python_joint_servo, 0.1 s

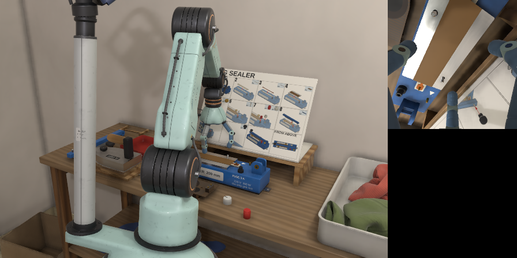R joints -6 17 104 -2 50 18, 449 51 116, -1 0 -100, 98 -19 -1, 102, tips 0 -59 146, 51 30 147, -51 30 147. Torso joints 204. Base. Camera -791 -347 665, 87 33 -35, 35 -94 -1
arm.servo_j([-0.113, 0.295, 1.807, -0.031, 0.869, 0.319])
arm.gripper.move(0.102)
arm.move_thumb(0.000, -0.059, 0.146)
arm.move_index(0.051, 0.030, 0.147)
arm.move_middle(-0.051, 0.030, 0.147)
torso.move(0.204)
base.move(0.000, 0.000, 0.000)

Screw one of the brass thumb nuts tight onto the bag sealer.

arm.servo_j([-0.123, 0.268, 1.803, -0.033, 0.899, 0.299])
arm.gripper.move(0.080)
arm.move_thumb(0.000, -0.045, 0.146)
arm.move_index(0.041, 0.024, 0.147)
arm.move_middle(-0.041, 0.024, 0.147)
